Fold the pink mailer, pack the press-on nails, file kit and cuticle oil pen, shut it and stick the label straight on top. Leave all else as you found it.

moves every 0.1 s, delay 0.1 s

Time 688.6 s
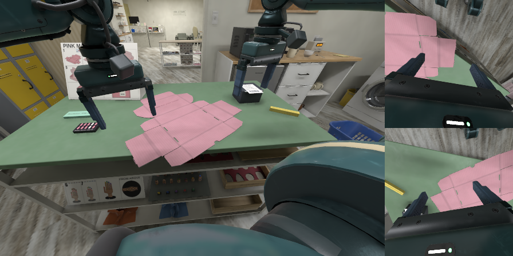C540 R544542349500600500413501451110e597493296 L457547317500600500413500451110e407506264 E471540

hold
R500497500 L500498500
R500491500e500491500 L500491500e500491500
R500483500e500482500 L500483500e500482500
R500477500e500478500 L500477500e500478500
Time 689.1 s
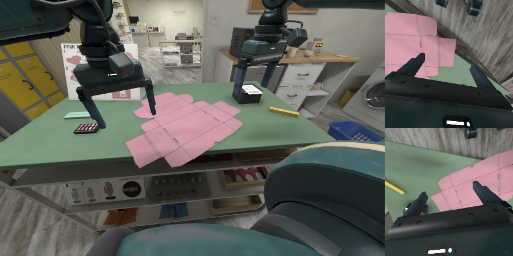C540 R544541349500600501413501451110e597493296 L458547317500600500413500451110e407505264 E471540

R500474500e499477499 L500474500e501477500
R500476500e499478499 L500475500e501477500
R500479500e500480500 L500479500e500479500
R500481500e500480500 L500481500e500480500
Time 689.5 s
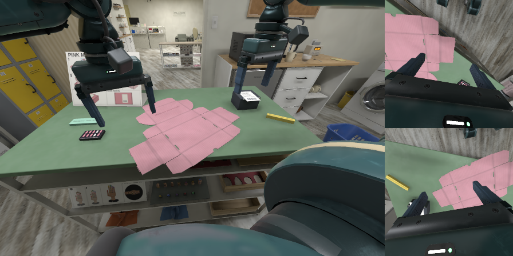C540 R544540349500600501413501451110e597493296 L457546318500600500413500451110e407506263 E471540

R500482500e500480500 L500482500e500481500
R500485500e501482501 L500485500e499482500
R500492500e502488501 L500492500e498489501
hold
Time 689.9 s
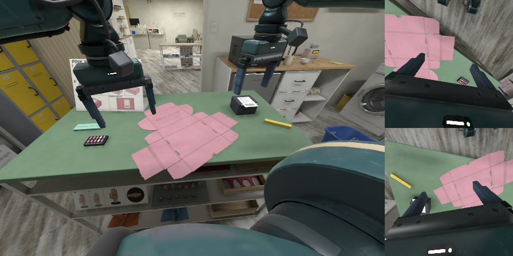C540 R544542349501600501413501451110e597493296 L457548317500600500413500451110e407506264 E471540

hold
hold
hold
R500499500500500500460 L491506504502486497460
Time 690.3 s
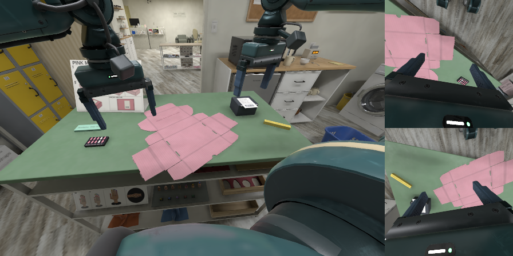C540 R544542349500600500413501451110e597493296 L457548318501600501414501448110e406506264 E471540

R500500500500500500460 L482512509504472494460
R499500500500500500460 L478515510504468493460
R500500500500500500460 L479514510504467493460
R501500500500500500460 L480514510504467493460
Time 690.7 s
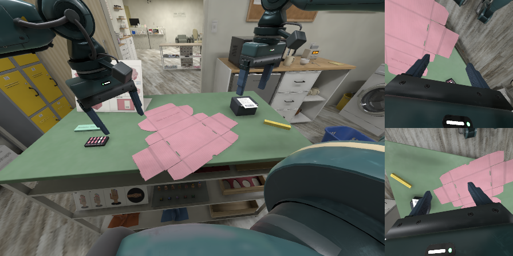C540 R544542349500600500413501451079e597493296 L449554322508599508445511417080e398510259 E471540

R500500500500500500460 L479514511504468494460e484504486
R500499500500500500460 L478514510504468494460
R500499500500500500460 L478513511505468493460
R500500500500500500460 L478514511505468493460
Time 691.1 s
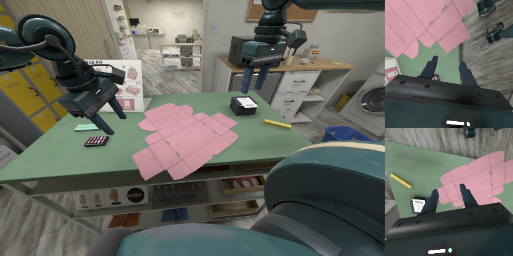C540 R544541349500600500413500451043e597493296 L439560326511597520492521402044e391512253 E471540

R500500500500500500460 L478514511504467493460
R500500500500500500466 L478514510504467493465
L477514510504468494500
L476514510504468494500e494501493
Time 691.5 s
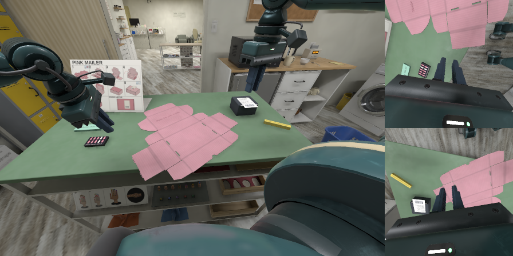C540 R544541349500600500413500451007e597493296 L429566331508595531542525413008e386514249 E471540

L477514511504467493500
L477513511505467493500
L476514510505467494500
L475514509504467494500
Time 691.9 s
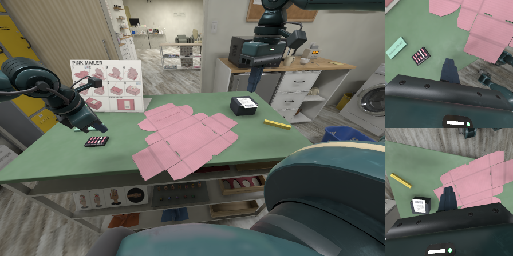C540 R544542349500600501413501451000e597493296 L418572335500592540581524446000e384516247 E471540

L476514509504467493500
L476514510504467493500
L478513509504470494500e502501503
L486508505503482496500
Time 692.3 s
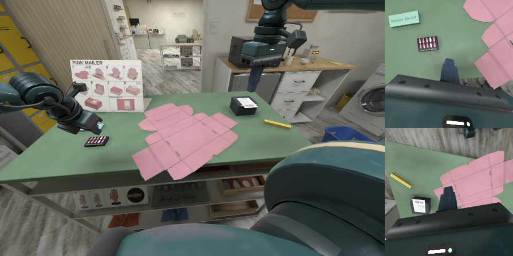C540 R544542349500600500413500451000e597493296 L407579340488590542599515495000e384517248 E471540

L496502501501494499500
hold
hold
hold
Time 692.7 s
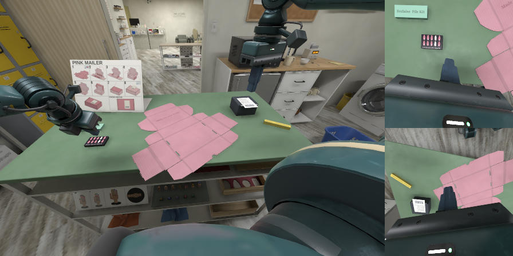C540 R544542349500600501413501451000e597493296 L407579340488590542599515497000e385517248 E471540

R501501500
R503502501501499500500
R505504502502498499500
R507506503504498499500
R509508504505497499500
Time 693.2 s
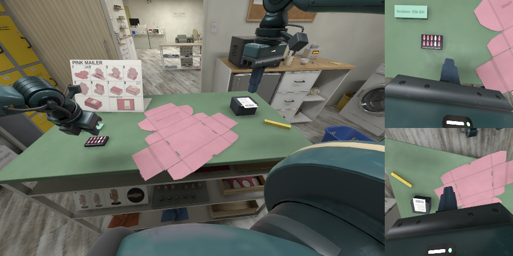C540 R546543350501600504414503449000e599495295 L407579340488590542599515497000e385517248 E471540

R511510505506495498500
R511513506507494498500e511510495
R511514507508493498500e512512494
R510515507509491498500e514516494
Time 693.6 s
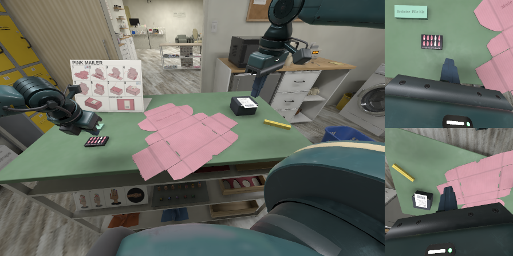C540 R551549353503599516420512441000e604500293 L407579340488590542599515497000e385517248 E471540

R507517507510489498500
R504518508512487497500
R499517509513485497500e514525498
R492516508514483498500e513528500
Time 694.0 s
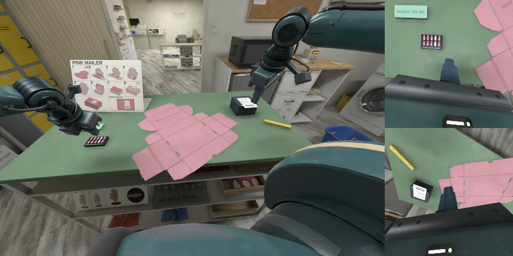C540 R552557357501594535435527429000e611509292 L407579340488590542599515497000e385517248 E471540

R484514508516480498500e511529502
R474510507519478498500e508530505
R465504508521477500500e505531508
R457493513524477504500e503532510
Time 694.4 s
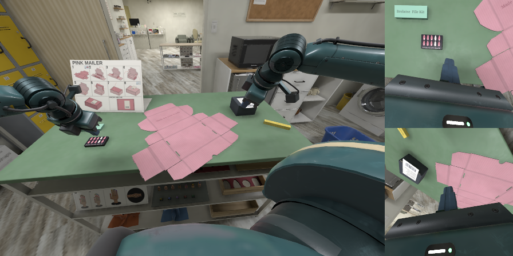C540 R542560359488582556457547422000e614523294 L407579340488590542599515497000e385517248 E471540

R452480521527479509500e499529513
R449467526529482515500e497525514
R449456528530484519500e495522515
R452448524529484521500e493519515
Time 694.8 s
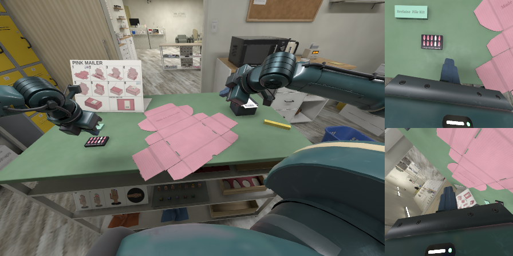C540 R517544371452541577465572440000e613535301 L407579340488590542599515497000e385517248 E471540

R455446516528483520500e492518514
R456447505528480518500e490516516
R456451493528478515500e489512516 Le500499499
R456456481528476512500e487511517
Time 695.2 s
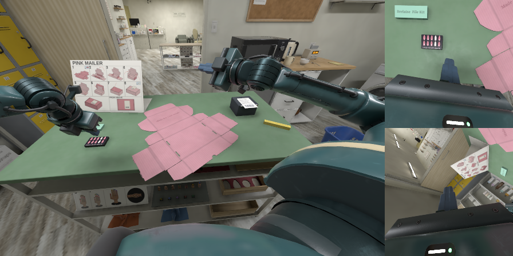C540 R500525371427500568461582459000e608543308 L407579340488590542599515497000e385517248 E471540

R457464470527473508500e485510518
R458477461526472503500e484509518
R460488454526472499500
R463501450525472495500e482506518
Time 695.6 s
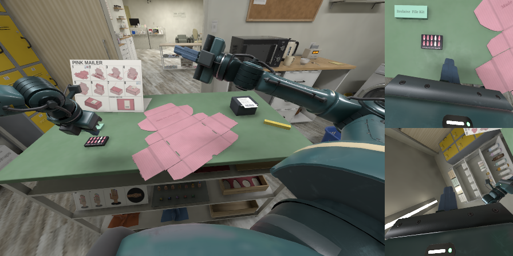C540 R481514354407475526470593480000e601546316 L407579340488590542599515497000e385517248 E471540

R467514449524471491500e481504518
R471527450523472487500e479501518
R476538453523474483500e479499517
R483547459522476480500e478497516
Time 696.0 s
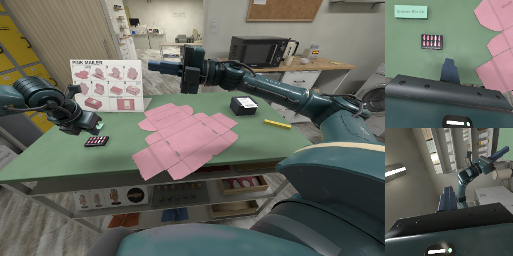C540 R468524332403493479491599507000e591547324 L407579340488590542599515497000e385517248 E471540

R490554467522477477500e479495515
R497557476521480475500e478494514
R503558485521483474500e481493512
R509556494520485473500
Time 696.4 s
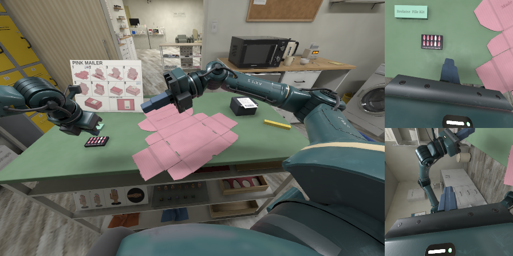C540 R466549321419537455519590540000e582545330 L407579340488590542599515497000e385517248 E471540

R513552503520488473500
R517546510519491473500
R520540516518493474500
R521533520518495476500
